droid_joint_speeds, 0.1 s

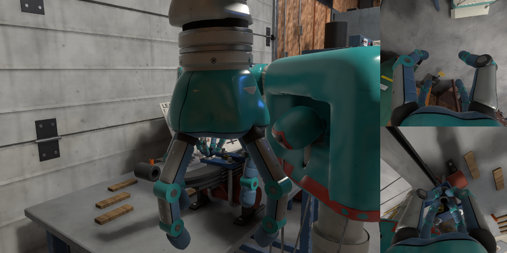R joints 79 55 -62 138 -85 94 42, 290 -163 175, 1 0 -100, -53 -85 -1, 15, tips 0 -14 123, 14 0 123, 0 15 122, -13 0 122. L joints 71 89 -49 118 -73 99 -93, 375 368 260, -1 -1 -100, -78 -63 1, 77, tips 0 45 123, 45 0 123, 0 -45 123, -45 0 123. Torso joints 426. Base. Camera 424 607 381, -11 -98 -17, -99 11 -3

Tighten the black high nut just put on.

[0.03, 0.04, -0.04, 0.01, 0.00, -0.04, 2.22, 1.00, 0.000, 0.000, 0.000, 0.000, 0.000, 0.000, 0.000, 0.000, 0.000, 0.000, 0.000, 0.000, 0.00, 0.00, 0.00, 0.00, 0.00, 0.00, 0.01, 0.39, 0.000, 0.000, 0.000, 0.000, 0.000, 0.000, 0.000, 0.000, 0.000, 0.000, 0.000, 0.000, 0.000, 0.000, 0.000, 0.00]
